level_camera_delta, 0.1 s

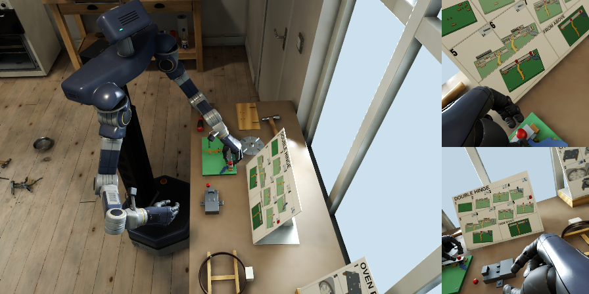R -189 1038 657, 24 57 78, 96 0 -30, 9, tips 15 30 124, 15 64 125, 6 43 74, -10 41 66, -21 40 59. L 48 1168 982, -9 98 -19, -96 -3 28, 22, tips 15 -29 124, 24 -66 126, 6 -65 125, -10 -41 66, -21 -39 60. Base. Camera 2077, 0 74 68, 100 0 0

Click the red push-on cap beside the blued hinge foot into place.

R500500500500500500499t500500500i500500500m500500500r500500500l499500500 L500509500500500500500t500500500i500500500m500500500r500500500l500500500 B500500500
